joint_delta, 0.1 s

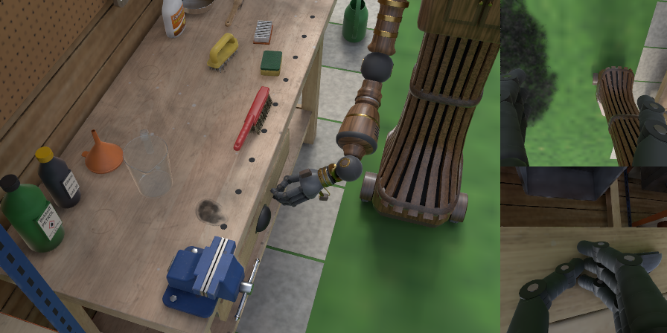R joints 21 2 55 -64 -65 4, 625 -448 40, 31 -83 -46, 94 35 1, 0, tips 0 -8 145, 23 2 146, 0 7 148, -23 -1 143. L joints -10 141 120 -47 58 -68, 436 373 453, 0 0 -100, 0 -100 0, 126, tips 0 76 145, 23 -74 147, 0 -74 147, -23 -74 147. Torso joints 791. Camera 1517 -176 1350, -58 -23 -78, -32 95 -5

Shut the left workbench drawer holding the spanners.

R507531478510522514500t500502499i500499500m500496498r500503503 L499507501506496499500
